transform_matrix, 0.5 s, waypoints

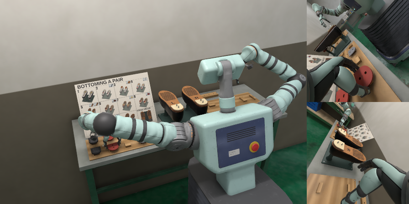R 437 -223 228, 0 0 -100, 57 82 0, 81, tips 12 -10 103, 18 88 104, 3 89 105. L 389 469 23, 0 0 -100, -8 100 0, 50, tips 13 -8 105, 17 -70 105, 3 -71 105. Base. Camera -710 601 913, 82 -27 -51, -33 -94 -4
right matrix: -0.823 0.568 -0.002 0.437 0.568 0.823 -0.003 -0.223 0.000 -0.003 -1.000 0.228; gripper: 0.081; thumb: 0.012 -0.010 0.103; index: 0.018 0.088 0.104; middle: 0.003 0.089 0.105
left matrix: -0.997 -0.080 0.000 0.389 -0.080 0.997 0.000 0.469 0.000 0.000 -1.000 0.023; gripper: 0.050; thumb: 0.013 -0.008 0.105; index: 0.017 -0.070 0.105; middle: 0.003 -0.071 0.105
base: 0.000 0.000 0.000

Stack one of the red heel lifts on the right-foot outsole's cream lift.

right matrix: -0.828 0.560 0.003 0.437 0.560 0.828 -0.003 -0.224 -0.004 -0.001 -1.000 0.228
left matrix: -0.997 -0.079 0.000 0.394 -0.079 0.997 0.003 0.393 -0.001 0.003 -1.000 0.083; gripper: 0.035; thumb: 0.014 -0.021 0.103; index: 0.017 -0.061 0.104; middle: 0.003 -0.065 0.105
